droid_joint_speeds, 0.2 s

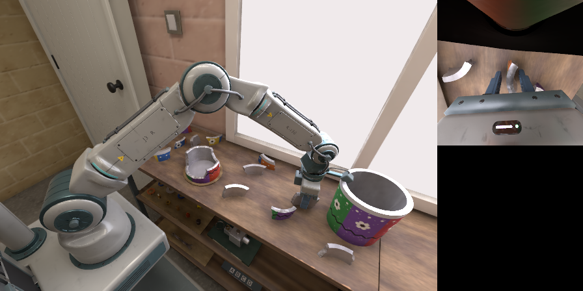R joints 28 51 -19 79 18 50 23, 538 -398 27, 3 -4 -100, -96 -26 -2, 38. Torso joints 462. Camera 35 -432 579, 63 50 -60, 61 -80 -2

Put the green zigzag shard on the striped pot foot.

[0.00, 0.00, 0.00, 0.00, 0.00, 0.00, 0.00, 1.00, 0.000]
